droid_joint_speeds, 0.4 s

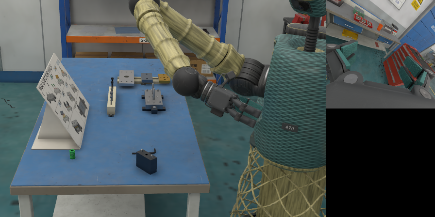R joints 144 45 41 115 24 -44 64, 620 -22 362, -10 95 -30, 94 19 28, 112. Torso joints 518. Base. Camera 1810 263 922, -81 -40 -42, -46 89 3

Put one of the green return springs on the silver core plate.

[0.00, 0.00, 0.00, 0.00, 0.00, 0.00, 0.00, 0.00, 0.000, 0.000, 0.000, -0.642]
